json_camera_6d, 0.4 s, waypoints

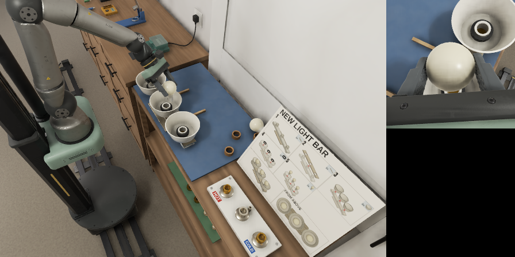R -97 -165 1111, 55 73 40, -50 67 -54, 58. Base. Camera 953, 1 -62 -78
{"arm": {"position": [-0.097, -0.165, 1.111], "rotation": [0.662, -0.098, -0.743, -0.505, 0.675, -0.539], "gripper": 0.058}, "base": [0.000, 0.000, 0.000]}

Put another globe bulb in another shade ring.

{"arm": {"position": [-0.120, -0.155, 1.154], "rotation": [0.670, -0.095, -0.736, -0.496, 0.681, -0.539], "gripper": 0.054}, "base": [0.000, 0.000, 0.000]}
